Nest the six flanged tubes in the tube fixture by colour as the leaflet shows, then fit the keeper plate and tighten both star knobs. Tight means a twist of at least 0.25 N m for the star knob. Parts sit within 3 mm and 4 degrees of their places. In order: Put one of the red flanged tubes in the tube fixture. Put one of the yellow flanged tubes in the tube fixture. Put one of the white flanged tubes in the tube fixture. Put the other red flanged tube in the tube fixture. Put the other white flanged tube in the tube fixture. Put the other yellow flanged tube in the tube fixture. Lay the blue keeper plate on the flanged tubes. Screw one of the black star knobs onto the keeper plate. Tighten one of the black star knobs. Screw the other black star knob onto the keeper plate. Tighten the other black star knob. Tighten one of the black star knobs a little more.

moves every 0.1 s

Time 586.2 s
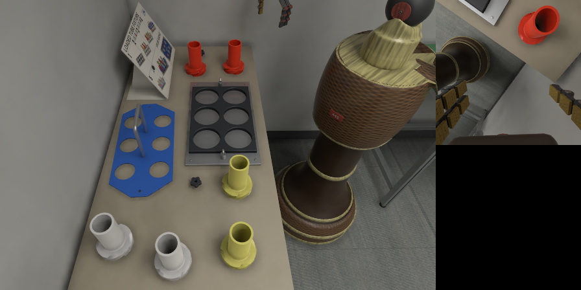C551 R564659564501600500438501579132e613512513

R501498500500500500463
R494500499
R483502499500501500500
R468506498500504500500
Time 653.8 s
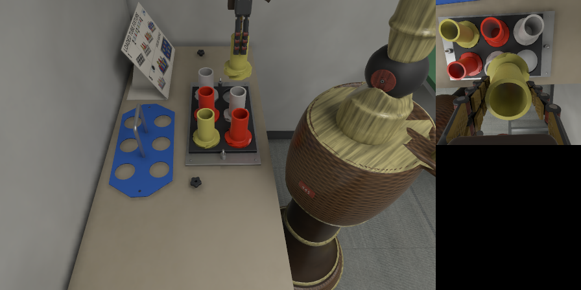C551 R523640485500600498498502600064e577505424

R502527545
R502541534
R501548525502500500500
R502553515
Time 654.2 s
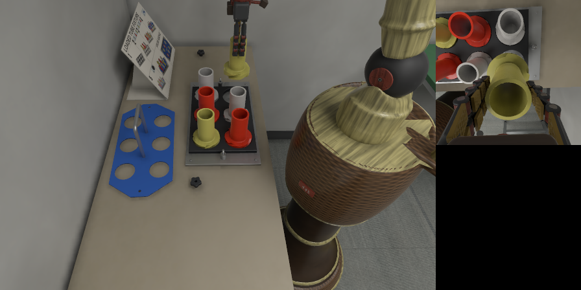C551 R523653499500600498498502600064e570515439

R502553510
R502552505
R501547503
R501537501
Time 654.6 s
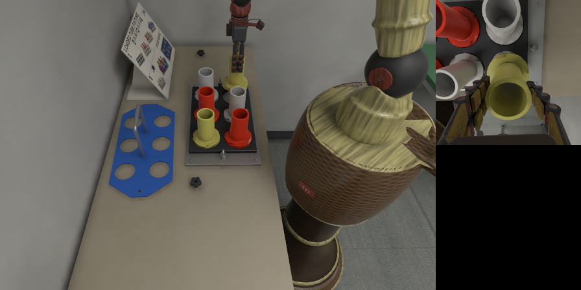C551 R523677503501600499498501600064e564527449

R501525500
R501512499
hold
hold
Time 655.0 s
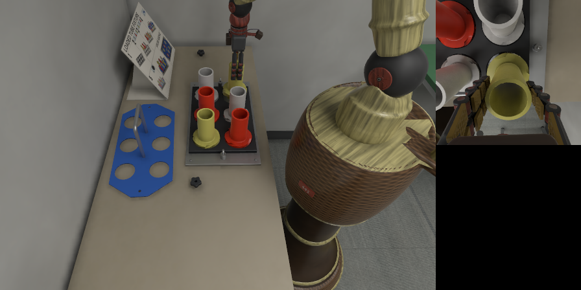C551 R523684504500600500498500600064e562532451

hold
hold
hold
R502498499
hold
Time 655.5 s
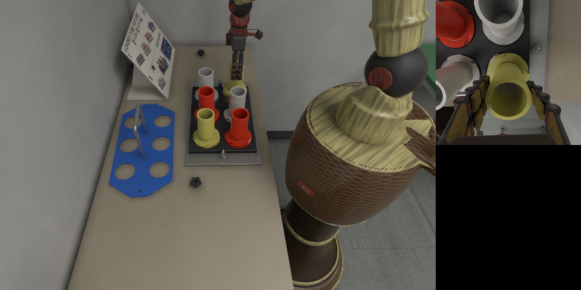C551 R523684503500600500498500600064e562532451

hold
hold
R501499498
R501500496
R501500494
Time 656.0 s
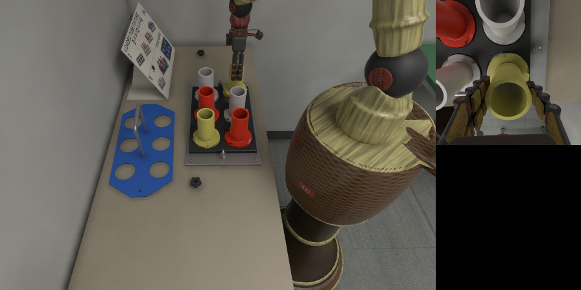C551 R523685503500600500498500600064e561532451

R501501495
R501503497
R501504499
R501504500
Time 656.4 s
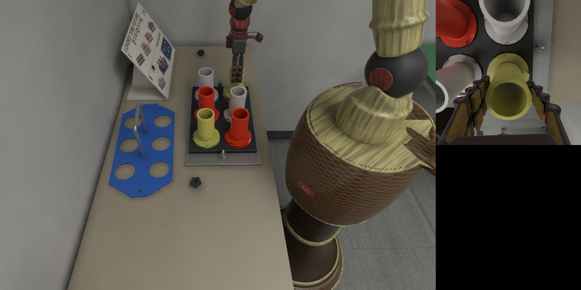C551 R523686501500600500498500600064e561532451

R501504500
R502504499
R501504499
R501504499
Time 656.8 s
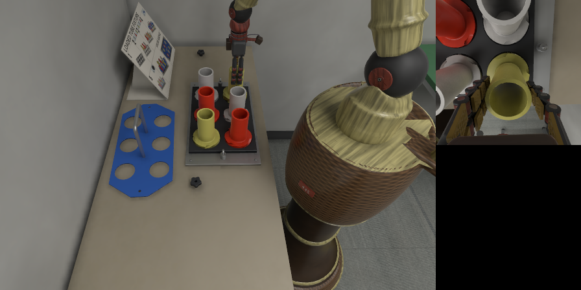C551 R523688502500600500498500600064e560534452

R501504500
R501503500
R501503500500500500520
hold
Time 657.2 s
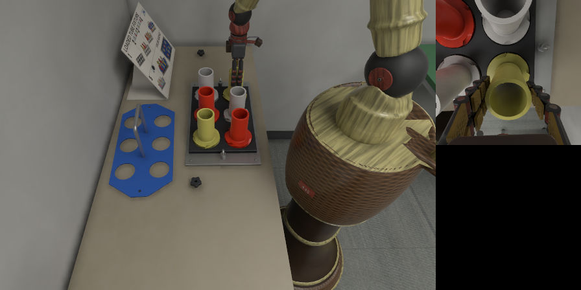C551 R523691502500600500498500600064e559536453

hold
hold
hold
hold
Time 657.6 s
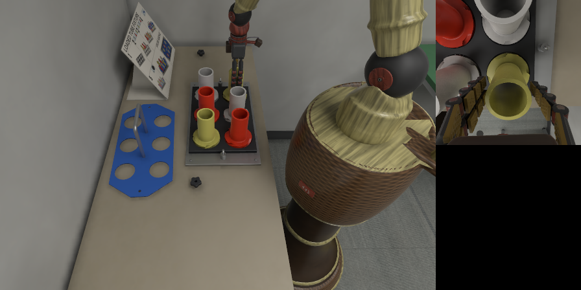C551 R523691502500600500498500600082e559536453

hold
hold
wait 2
R501486499
R501473499
